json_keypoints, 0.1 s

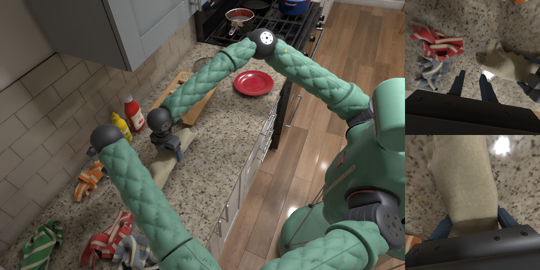R 819 156 498, 0 0 -100, -99 15 0, 85. L 841 367 633, 0 0 -100, -15 -99 0, 33. Base. Camera 411 681 1366, 27 -58 -76, -94 -33 -8
{"right": {"points": [818.8, 155.7, 617.6, 870.9, 148.1, 497.7, 767.3, 163.6, 497.4]}, "left": {"points": [840.7, 366.4, 752.8, 837.3, 340.2, 632.7, 845.1, 392.8, 632.8]}, "base": [0.0, 0.0, 0.000]}

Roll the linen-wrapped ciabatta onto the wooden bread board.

{"right": {"points": [815.1, 147.9, 632.2, 865.9, 141.4, 512.0, 763.6, 156.0, 512.4]}, "left": {"points": [841.1, 366.3, 752.4, 837.7, 340.2, 632.4, 845.5, 392.7, 632.4]}}
